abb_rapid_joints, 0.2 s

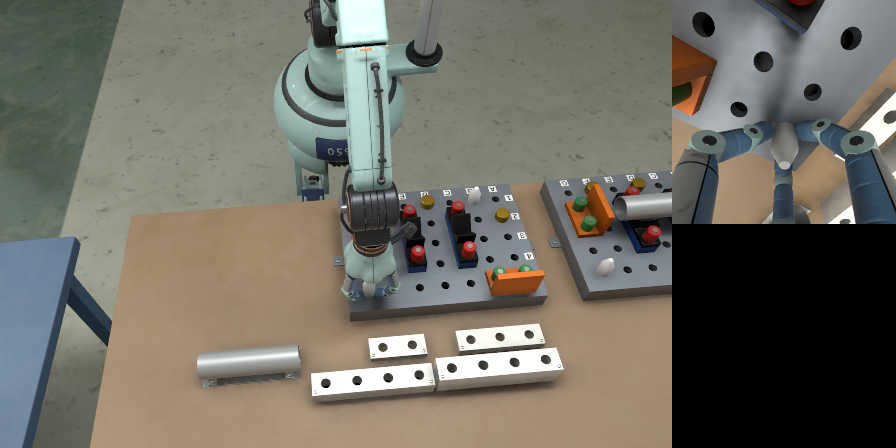R joints 0 33 104 0 35 0, 483 -3 58, 1 0 -100, 100 0 1, 24, tips 0 -20 146, 18 10 146, -17 9 146. Torso joints 282. Base. Camera 982 -89 961, -59 4 -81, 10 99 -3
MoveAbsJ [0.2,33.2,103.6,-0.4,35.3,0.1], vmax, fine, tool0;
g_MoveTo 23.9;
Set_thumb [0.0,-20.1,146.3];
Set_index [18.0,10.4,146.0];
Set_middle [-16.7,9.1,146.2];
Set_torso [282.1];
Set_base [0.0,0.0,0.0];

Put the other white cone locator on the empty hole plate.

g_MoveTo 59.4;
Set_thumb [0.0,-42.1,146.3];
Set_index [37.1,21.4,146.0];
Set_middle [-36.7,21.1,146.2];
Set_base [0.1,0.2,0.0];
